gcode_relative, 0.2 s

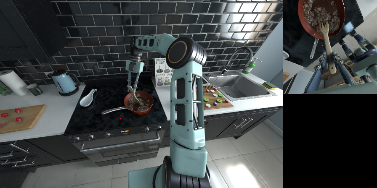R 523 112 250, -34 20 -92, -49 -87 -1, 23. Base. Camera 3 123 671, 74 -11 -67, -14 -99 0

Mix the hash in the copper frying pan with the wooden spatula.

G91 G1 X21.4 Y-9.4 Z-5.0 A-1.7 B-2.5 C-0.7 S0.0
